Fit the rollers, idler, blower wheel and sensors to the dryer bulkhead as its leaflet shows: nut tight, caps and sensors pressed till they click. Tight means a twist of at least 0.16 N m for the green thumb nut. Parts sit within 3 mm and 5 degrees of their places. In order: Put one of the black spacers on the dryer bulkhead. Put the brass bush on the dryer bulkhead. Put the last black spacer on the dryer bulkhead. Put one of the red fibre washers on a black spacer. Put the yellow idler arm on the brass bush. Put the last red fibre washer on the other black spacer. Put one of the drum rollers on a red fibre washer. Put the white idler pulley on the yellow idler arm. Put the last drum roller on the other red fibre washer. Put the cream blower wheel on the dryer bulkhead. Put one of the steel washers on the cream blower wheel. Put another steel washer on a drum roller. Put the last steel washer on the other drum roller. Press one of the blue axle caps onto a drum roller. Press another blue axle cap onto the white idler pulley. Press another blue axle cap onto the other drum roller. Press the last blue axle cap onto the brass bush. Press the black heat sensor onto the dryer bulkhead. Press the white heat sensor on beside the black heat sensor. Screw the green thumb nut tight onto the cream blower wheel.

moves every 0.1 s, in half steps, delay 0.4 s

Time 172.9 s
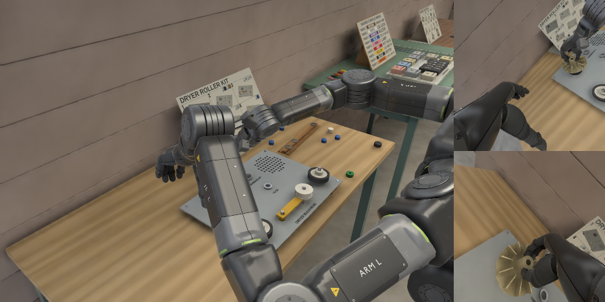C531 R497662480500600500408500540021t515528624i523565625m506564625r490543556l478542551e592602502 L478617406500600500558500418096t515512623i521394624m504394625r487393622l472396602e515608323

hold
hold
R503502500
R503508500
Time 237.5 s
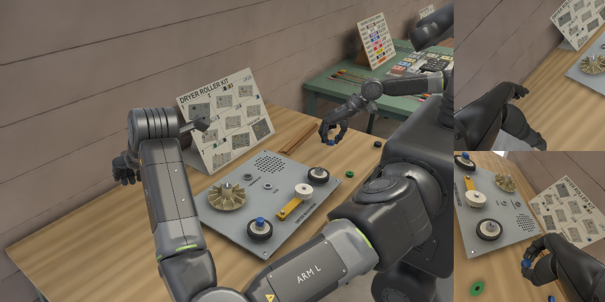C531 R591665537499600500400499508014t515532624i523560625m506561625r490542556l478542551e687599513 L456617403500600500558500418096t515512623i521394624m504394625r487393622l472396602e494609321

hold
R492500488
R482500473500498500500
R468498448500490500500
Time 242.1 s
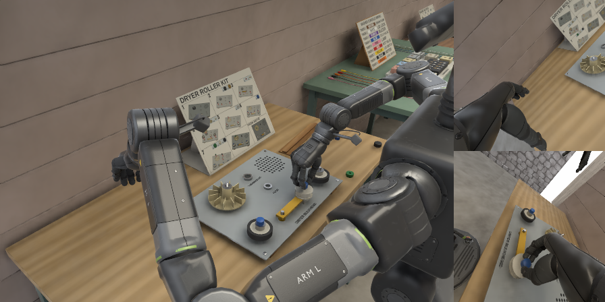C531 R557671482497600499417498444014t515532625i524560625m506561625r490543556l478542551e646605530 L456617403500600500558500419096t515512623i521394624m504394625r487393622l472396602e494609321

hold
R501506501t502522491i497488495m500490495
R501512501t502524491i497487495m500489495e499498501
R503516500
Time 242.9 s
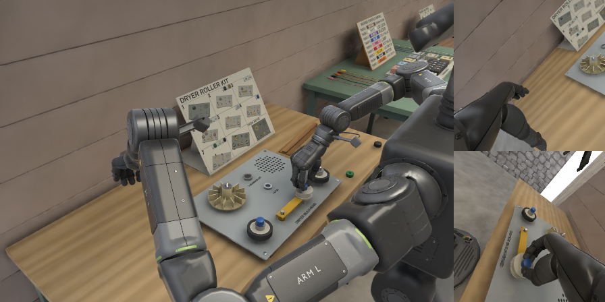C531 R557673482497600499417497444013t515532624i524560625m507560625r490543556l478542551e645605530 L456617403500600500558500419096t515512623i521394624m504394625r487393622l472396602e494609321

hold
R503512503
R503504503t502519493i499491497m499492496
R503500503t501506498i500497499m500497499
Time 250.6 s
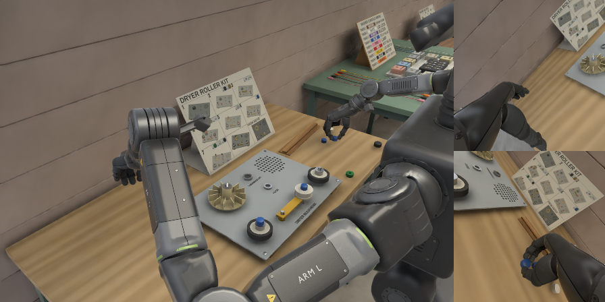C531 R602677564500600501401500517014t515531624i524561625m507560625r490541558l479540552e681601517 L457617403500600500558500419096t515512623i521394624m504394625r487393622l472396602e494608320

R448474392499468501500
R448474392497466500500
R449476391499466499500e470498523
R451480398500470500500e462496524
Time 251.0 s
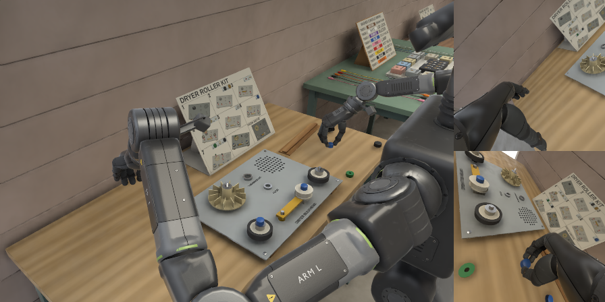C531 R593672546500600500400500497014t515531624i524560626m506560625r490542557l478541551e682600516 L457617403500600500558500419096t515512623i521394624m504394625r487393622l472396602e494608320

R456486410499478501500e461494523
R467496427499486501500
R477504450500492500500
R488508473
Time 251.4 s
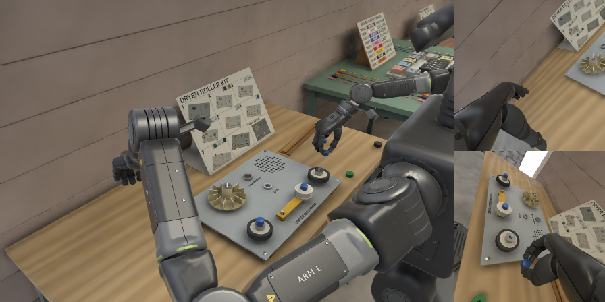C531 R582667522500600500404500473014t515531624i524560626m506560625r490542556l478542551e678601519 L457617403500600500558500419096t515512623i521394624m504394625r487393622l472396602e494608320

hold
hold
R500498500499500501500
Rt501516495r500501500
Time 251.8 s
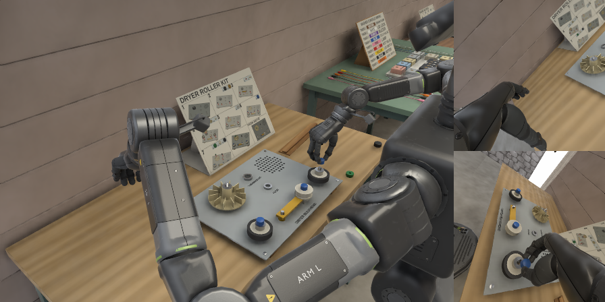C531 R575666509500600500407500462014t515531624i524560626m506560625r490542556l478542551e672600522 L456617403500600500558500419096t515512623i521394624m504394625r487393622l472396602e494608320

hold
hold
hold
R501500501
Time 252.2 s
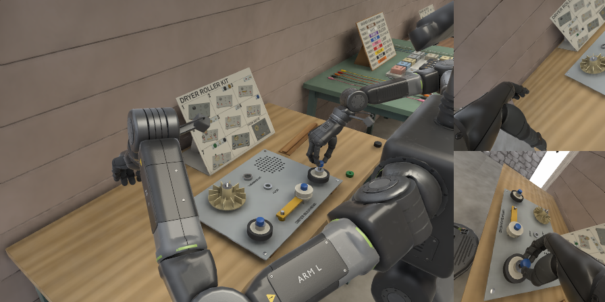C531 R574667506500600500408500461014t515531624i524560626m506560625r490542556l478542551e671600523 L456617403500600500558500419096t515512623i521394624m504394625r487393622l472396602e494608320

hold
R501500501
R501500501
hold
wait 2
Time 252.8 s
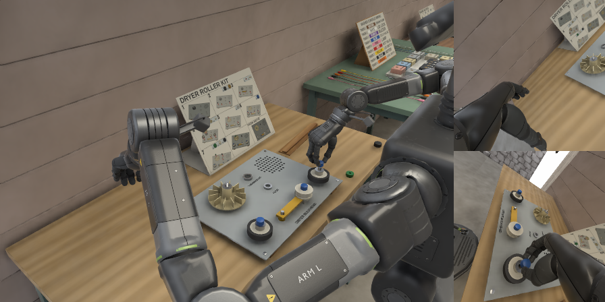C531 R574667506500600500408500461014t515531624i524560626m506560625r490543556l478542551e671600523 L456617403500600500558500419096t515512623i521394624m504394625r487393622l472396602e494608320

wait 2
R500500500
R500504500
R500506500500500503500
R500508500
R503508500
R503510500
R500508500
R500508500
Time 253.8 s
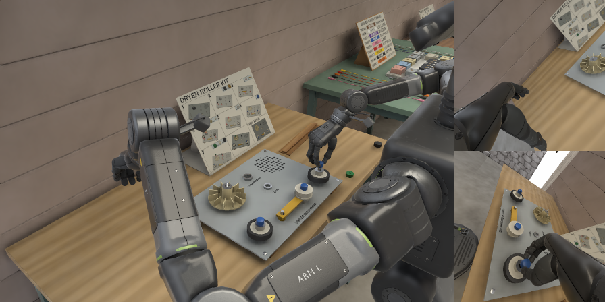C531 R574668507499600500408499461014t515531624i524560626m506560625r490543556l478542551e671601523 L456617403500600500558500419096t515512623i521394624m504394625r487393622l472396602e494608320

R500506500
hold
hold
hold
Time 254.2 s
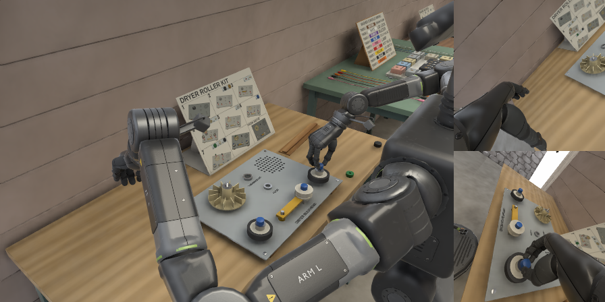C531 R575670506499600500408499461014t515531624i524560626m506560625r490543556l478542551e671601523 L456617403500600500558500419096t515512623i521394624m504394625r487393622l472396602e494608320

R500504500t501522492i498487495m500489495
R500510500t501524491i498486494
R501514501t502525491i498485495m500488495
R501516501i497487495
R503518500
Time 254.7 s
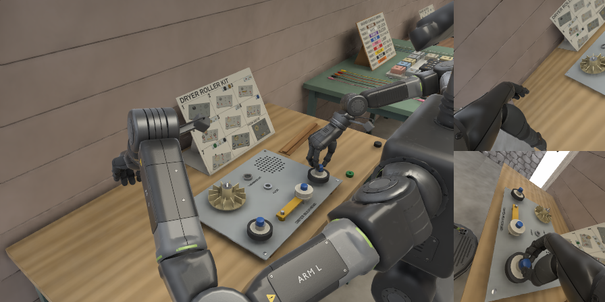C531 R574670506498600500408499461014t515531624i524560626m506560625r490543556l478542551e671601523 L456617403500600500558500419096t515512623i521394624m504394625r487393622l472396602e494608320

R501518501
R501518501
Rt505526490m499488495
R501510501
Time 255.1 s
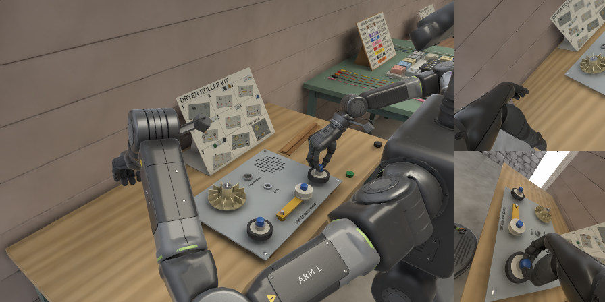C531 R574671506498600500408498462013t513531624i524559625m507559625r490543556l478542551e670601523 L457617403500600500558500419096t515512623i521394624m504394625r487393622l472396602e494608320

R503504503t503520493i499491497m499491496
R501500501t501507498i500497499m500497499
R501498501t500499500i499500500m501500500
Rt500499500i499501500m501501500
Rt500498500i499502500m500502500
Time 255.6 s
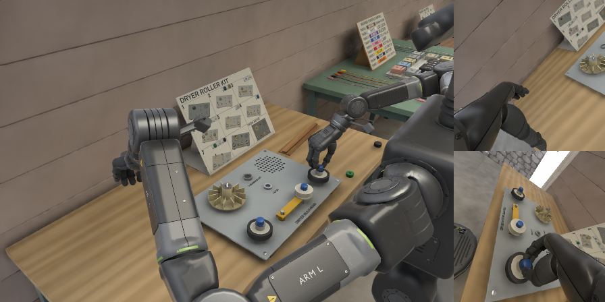C531 R574671506498600500408498461013t513531624i523559625m506559625r490543556l478542551e670602523 L457617402500600500558500419096t515512623i521394624m504394625r487393622l472396602e494608320

Rt500498500i500502500m500502500
Rt500495500i500506500m500507500r500499501l500499501
Rt501495500i501509500m500510500r500500503l501497503
Rt501497500i501507500m499508500r500499504l500499504
Rt501499500i500503500m499503500r500497504l501498504
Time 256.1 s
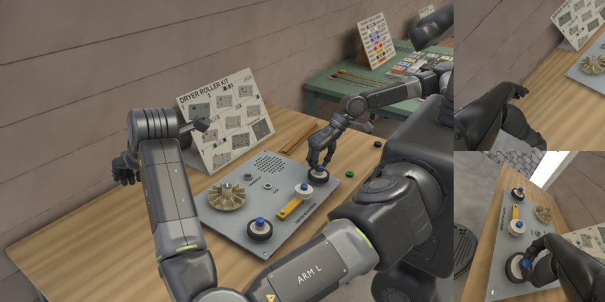C531 R574671506498600500408498461018t513528624i523561625m507561625r490543556l478542551e670601523 L456617403500600500558500419096t515512623i521394624m504394625r487393622l472396602e494608320

R501490501t501499500i500501500m500501500r500498506l501499505
R501478504
R505462517500504500500l500500503
R512452539500512500500r500500502
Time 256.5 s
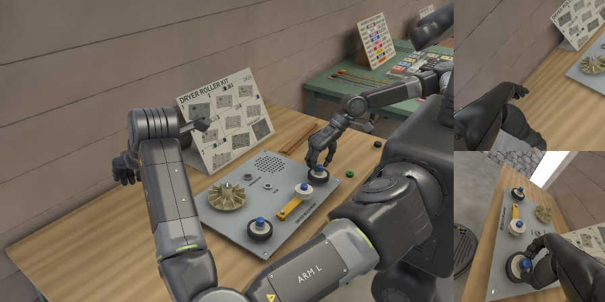C531 R574671507499600500408499461031t514523624i524570625m507570625r490542559l478540553e671601523 L456617403500600500558500419096t515512623i521394624m504394625r487393622l472396602e494608320

R521456566500524500500l500500501
R529474589499532499500
R534494603500536497500
R535510607501538499500
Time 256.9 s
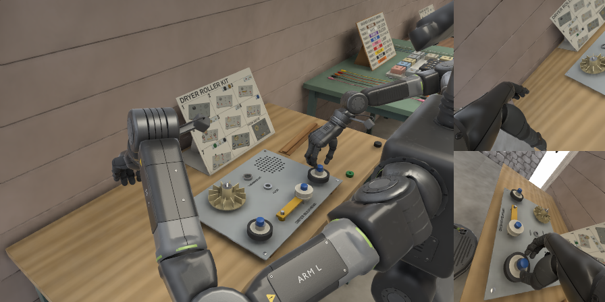C531 R575668508499600500407499462033t515523624i524570625m507571625r490540564l479539558e672601522 L456617403500600500558500419096t515512623i521394624m504394625r487393622l472396602e494608320

R532520607501538499500
R532524607500540500500
R532526607500540500500
R534526606501538499500
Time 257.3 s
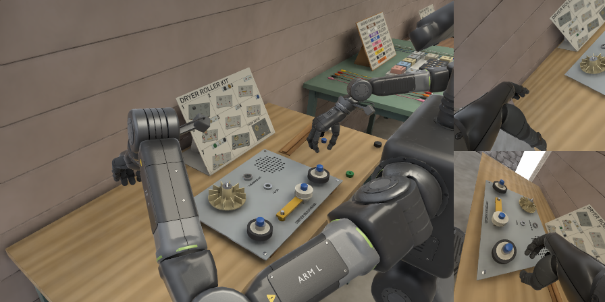C531 R580662523499600500402499480033t515523624i524570625m507571625r490540566l478539559e678600519 L456617403500600500558500419096t515512623i521394624m504394625r487393622l472396602e494608320

R534528606501538499500
R532528604501538499500
R531530603501538499500
R532530604501538499500
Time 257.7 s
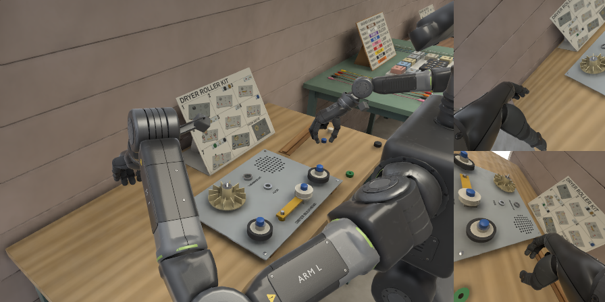C531 R586666544499600499400499506033t515523624i524570625m507571625r490540566l478539559e680600517 L456617403500600500558500419096t515512623i521394624m504394625r487393622l472396602e494608320

R530532596501534499500e473502518
R524530581501526501500e471502516
R517526561501516501500
R512524539
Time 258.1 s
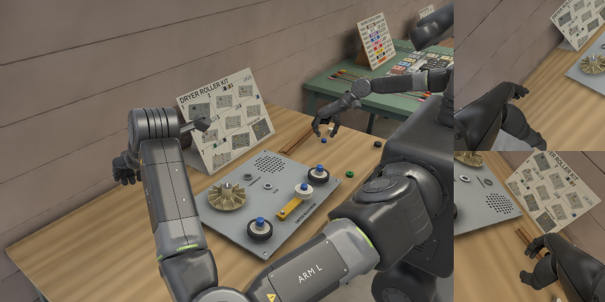C531 R591671562500600500404500528033t515523624i524570625m507571625r490540566l478539559e678601519 L457617403500600500558500419096t515512623i521394624m504394625r487393622l472396602e494608320

R508518520
hold
hold
R500498497501500499500
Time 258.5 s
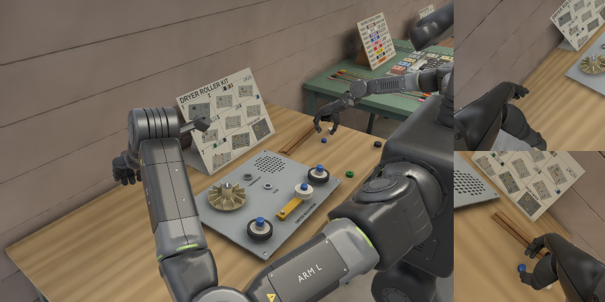C531 R597678581500600499412500548033t515523624i524570625m507571625r490540566l478539559e672602522 L456617403500600500558500419096t515512623i521394624m504394625r487393622l472396602e494608320

hold
hold
R500506500
R499516499
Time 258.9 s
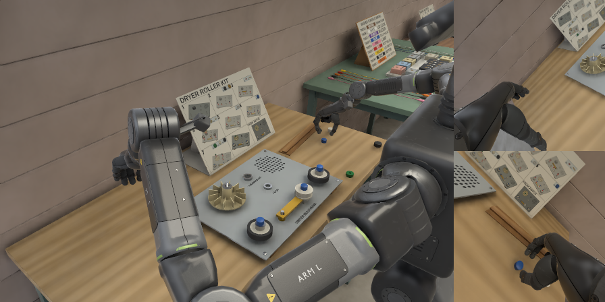C531 R598681583500600500413500549033t515523624i524570625m507571625r490540566l478539559e670603523 L456617403500600500558500419096t515512623i521394624m504394625r487393622l472396602e494608320

R499528499
R500534497t500502500i500497500m500497500
R500530497t500504500i500495500m500495500
R500522497t500504500i500495500
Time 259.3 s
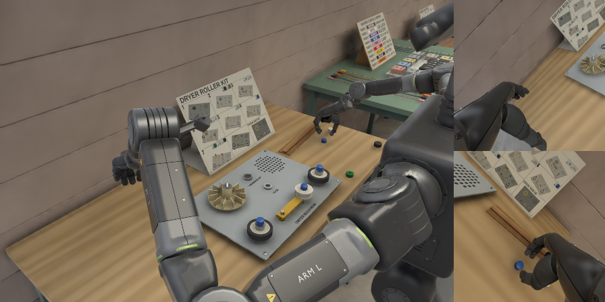C531 R598681583500600500413500549033t515523624i524571625m507571625r490540566l478539559e670603523 L456617403500600500558500419096t515512623i521394624m504394625r487393622l472396602e494608320

R500510500t500504500i500495500m500495500
Rt500504500i500495500m500495500
R500498500i500495500m500495500
Rt500504500i500495500m500495500
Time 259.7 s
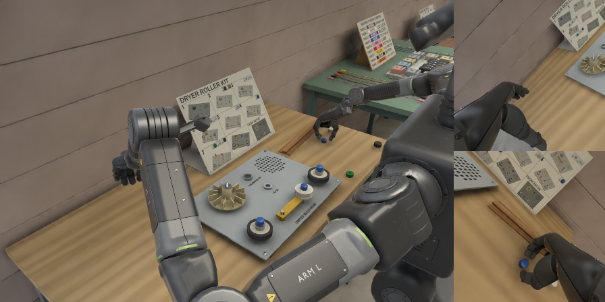C531 R598687583501600500413500549029t515524624i524568625m507569625r490540566l478539559e669605524 L456617403500600500558500419096t515512623i521394624m504394625r487393622l472396602e494608320

Rt500499500i500499500m500495500
Rt500501500i500499500m500499500
Rt501507498i499496498m500498498
Rt501515496i499493497m499496497r500500497l501500498
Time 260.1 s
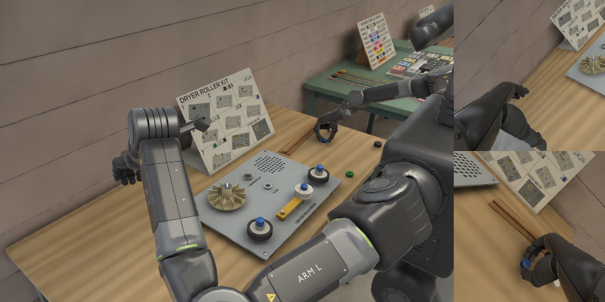C531 R598689583500600500413500549018t515529624i524562626m507562625r490540566l478539559e668605524 L456617403500600500558500419096t515512623i521394624m504394625r487393622l472396602e494608320

Rt501513497i499494498
Rt501512497r500500497l501501497
Ri499493499r500500497l501501497
R499498499i499493498m500495499
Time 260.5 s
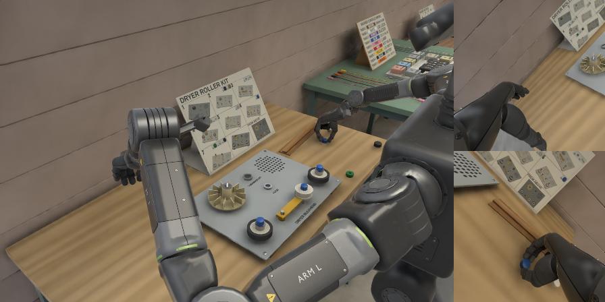C531 R598689583500600500413500549017t515528625i524561626m507560626r490540566l478539559e668605524 L456617403500600500558500419096t515512623i521394624m504394625r487393622l472396602e494608320

Rt501512497r500500497l500500498
Ri498493497m500495498r500501497l500500498
R500498497t501513496l500500498
Ri499493498r500501497l500501498
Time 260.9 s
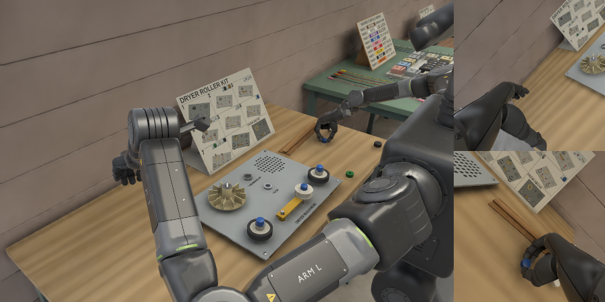C531 R598689583500600500413500549015t515530624i524561625m506560625r490540562l479539556e668605524 L456617403500600500558500419096t515512623i521394624m504394625r487393622l472396602e494608320

Rt501514496m500495498l500501498
R499488499i499492498r500501498
R497472494t501514496i498491497m500494497l500501499
R491452479500496500500r500502499
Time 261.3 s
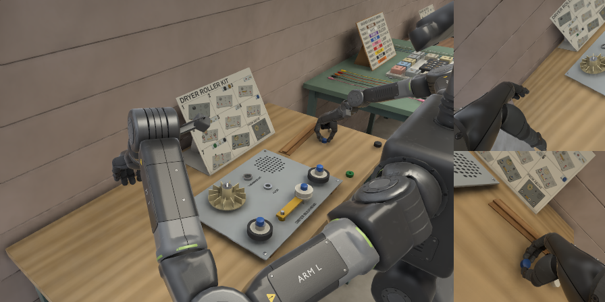C531 R598689583500600500413500549014t515530624i523560625m506560625r490541559l479540553e668605524 L456617403500600500558500419096t515512623i521394624m504394625r487393622l472396602e494608320

R479436454500490500500
R465434428499484501500t501515496
R455444408499480501500t502516495
R451462395500476500500m500494498
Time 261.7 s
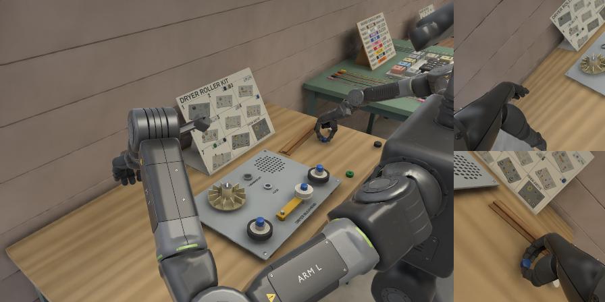C531 R598687583500600500413500549014t515531624i524560626m506560625r490542556l478541551e669605523 L456617403500600500558500419096t515512623i521394624m504394625r487393622l472396602e494608320

R447474388500476500500
R444482385500476500500
R445486387499476501500
R444488385499476501500e484494509
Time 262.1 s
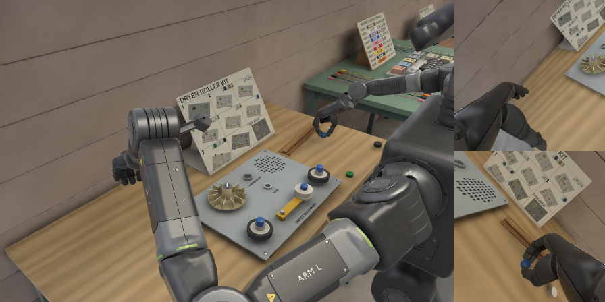C531 R592676571500600500409500541014t515530624i524560625m506560625r490543556l478542551e675601521 L457617403500600500558500419096t515512623i521394624m504394625r487393622l472396602e494608320

R444486388499476501500 Le500502500
R444486388500476500500e465496519
R445488387499476499500
R445486387500476500500
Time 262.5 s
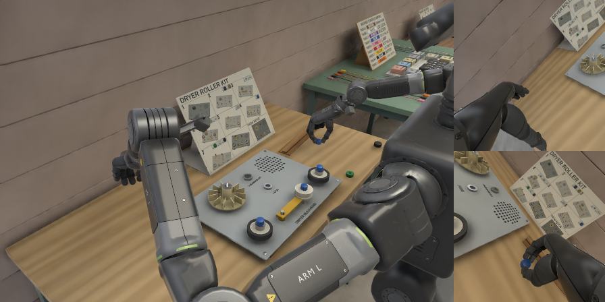C531 R582672549500600501403500526014t515531624i524560625m506560625r490543556l478542551e676601520 L456617403500600500558500419096t515512623i521394624m504394625r487393622l472396602e494608320

R447488388499476501500
R447488388499476501500
R447488388497476500500e424502525
R445486387500476500500e410498524
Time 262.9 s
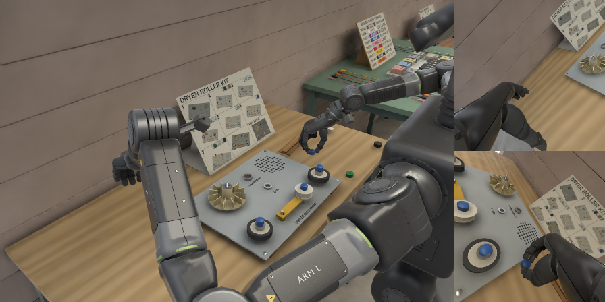C531 R571669527500600501400500510014t515531624i524560625m506560625r490543556l478542551e670600523 L456617403500600500558500419096t515512623i521394624m504394625r487393622l472396602e494609320

R444486388500476500500
R444488388500476500500
R447490388499476501500
R447494388499476501500
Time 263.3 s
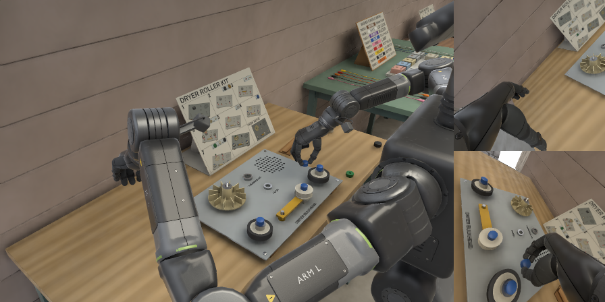C531 R561667505500600500400500494014t515531624i524560625m506560625r490543556l478542551e658601528 L456617403500600500558500419096t515512623i521394624m504394625r487393622l472396602e494608320

R448500387499476501500e379512494
R451512398499478501500e386514487
R459528412500482500500
R472536438500490500500
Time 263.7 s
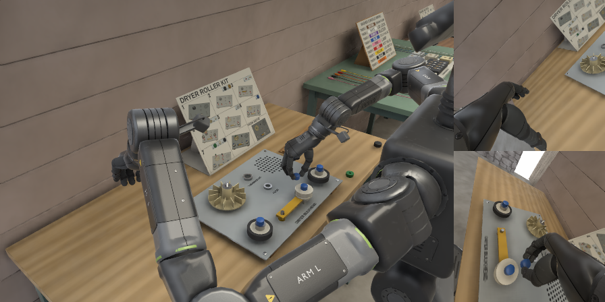C531 R551665486500600500402500480014t515531624i524560625m506560625r490543556l478542551e639602531 L456617403500600500558500419096t515512623i521394624m504394625r487393622l472396602e494608320

R487536466
R496528487
hold
hold
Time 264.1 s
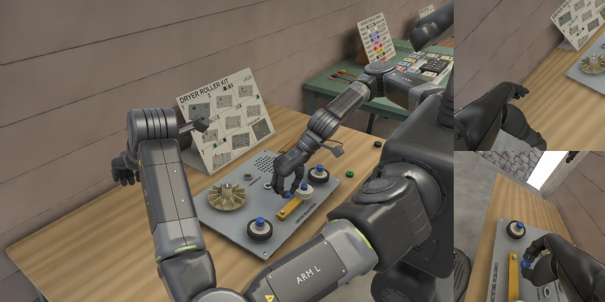C531 R540668463500600500407500464014t515531624i524560625m506560625r490543556l478542551e617605529 L456617403500600500558500419096t515512623i521394624m504394625r487393622l472396602e494608320

R503498500
hold
hold
hold
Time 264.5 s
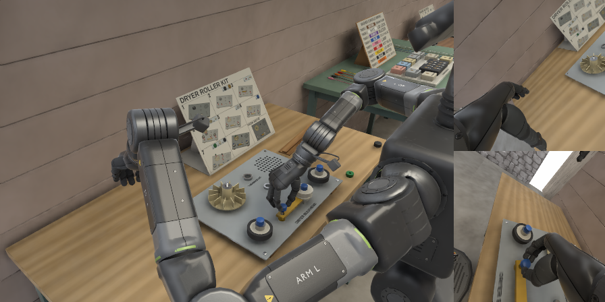C531 R538673459500600500407500462014t515531624i524560625m506560625r490543556l478542551e612610527 L456617403500600500558500419096t515512623i521394624m504394625r487393622l472396602e494608320

R504498502
R506498503
hold
hold
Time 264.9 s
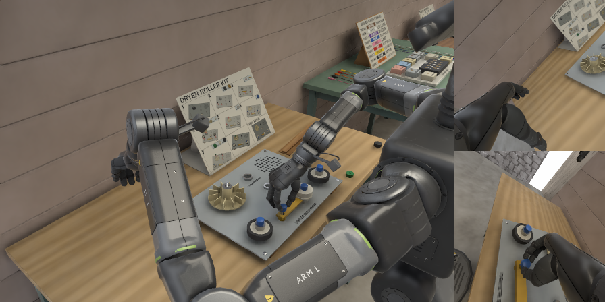C531 R538673459500600500407500462014t515531624i524560625m506560625r490543556l478542551e612610527 L456617403500600500558500419096t515512623i521394624m504394625r487393622l472396602e494608320

hold
hold
hold
hold
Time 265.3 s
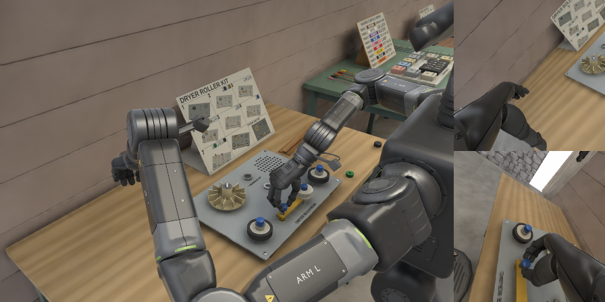C531 R538673459500600500407500462014t515531624i524560625m506560625r490543556l478542551e612610527 L456617403500600500558500419096t515512623i521394624m504394625r487393622l472396602e494608320

R501500501
R499500501499498501500
R499502501497498500500
R500504503
R501508501
R503510500
R503510500
R503508500
R501508501
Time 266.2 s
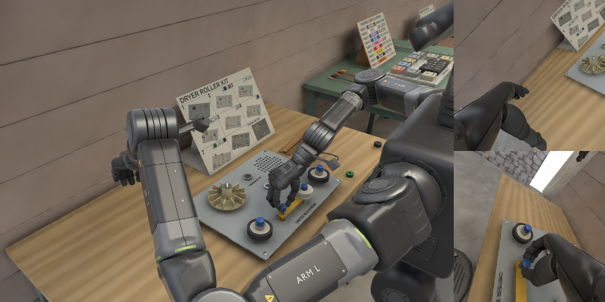C531 R538674459500600499408499461014t515531624i524560625m506560625r490543556l478542551e612610527 L456617403500600500558500419096t515512623i521394624m504394625r487393622l472396602e494608320

R501508501
R501508501
R503504500
hold
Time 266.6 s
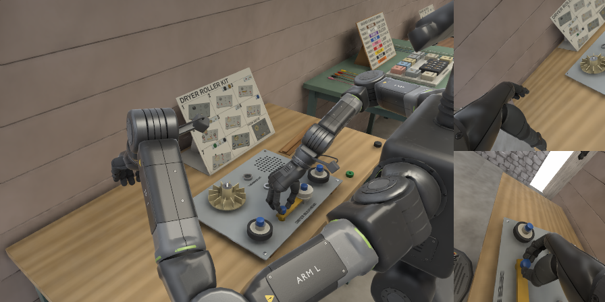C531 R538676459500600498408499461014t515531624i524560625m506560625r490543556l478542551e612612527 L456617403500600500558500419096t515512623i521394624m504394625r487393622l472396602e494608320

hold
R503504500t503522492i498487495m499490495
R503510500t503523491
R501516501t503525491i498486495m499489495
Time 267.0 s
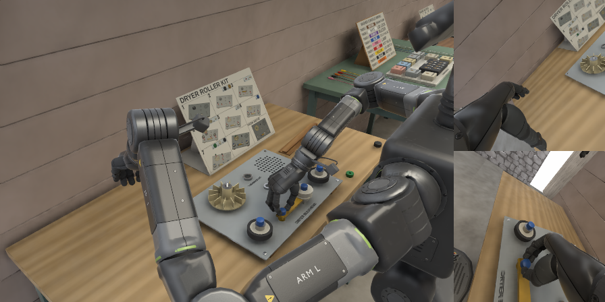C531 R537678459500600498408499461014t515531624i524560625m506560625r490543556l478542551e612613527 L456617403500600500558500419096t515512623i521394624m504394625r487393622l472396602e494608320

R501518501
R501520501
R501520501
hold
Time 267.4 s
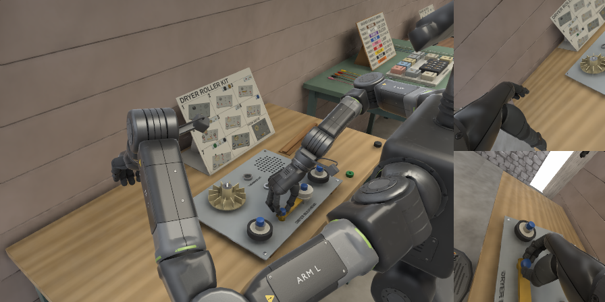C531 R538678459499600498408499461013t515531624i524559625m506559624r490543556l478542551e612613527 L456617403500600500558500419096t515512623i521394624m504394625r487393622l472396602e494608320

hold
R501510501
R501502501t502519494i497491497m500492497
R501498501t501507498i499497499m500497499
R501496501t500499500i501500500m500501500
Rt500499500i501501500
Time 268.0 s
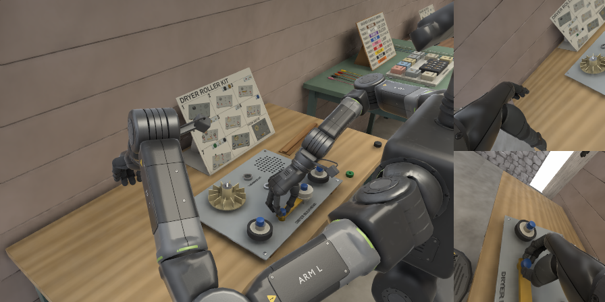C531 R537679459499600499408498461012t515531624i525558625m505558624r490543556l478542551e612614526 L457617403500600500558500419096t515512623i521394624m504394625r487393622l472396602e494608320

Rt500499500i500502500m500502500
R504498502t500499500i500502500m500502500
Rt500495500i500507500m500506500r500499501l500499501
Rt500494500i499509500m500508501r500499502
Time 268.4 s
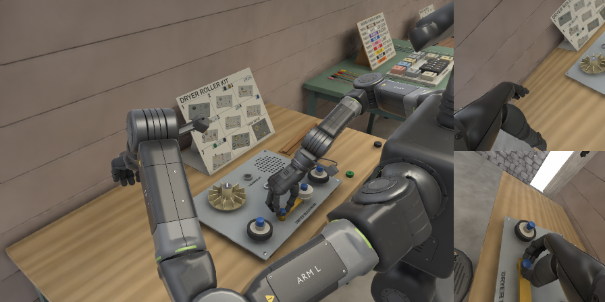C531 R537678459500600498408499461015t515529624i525559625m505559624r490543556l478542551e612613526 L456617403500600500558500419096t515512623i521394624m504394625r487393622l472396602e494608320

Rt500497500i499507500m501507501r500498506l501498505
Rr500499504l501499504
R503490500t500498500i499504500m501505500l501498504e496488501
R503474500t500496500i499506500m500506500r500498503l500500504
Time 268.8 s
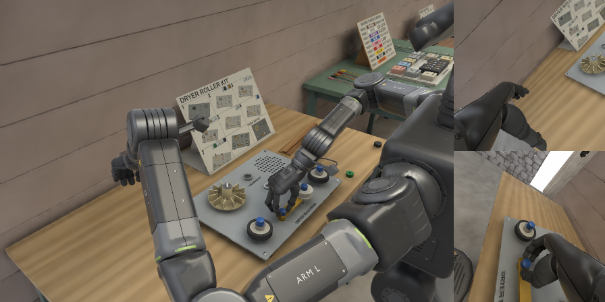C531 R538678459500600498408499461023t515525624i525564625m505564624r490542556l478541551e612613527 L456617403500600500558500419096t515512623i521394624m504394625r487393622l472396602e494608320

R504450504500504500500m500505500r500498503l500500504
R507424510500510500500r500499503l500500502
R522416526500516500500l500500501
R542426551500522500500r500500502
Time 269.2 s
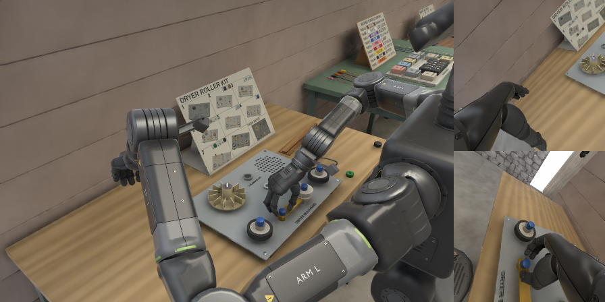C531 R538677459500600498408499461033t515522624i524571625m506571625r490541561l479539556e612613527 L456617403500600500558500419096t515512623i521394624m504394625r487393622l472396602e494608320

R560450575500524500500r500501501e600462519
R570476588500524500500r500501501
R574494596500524500500
R575506594500526500500
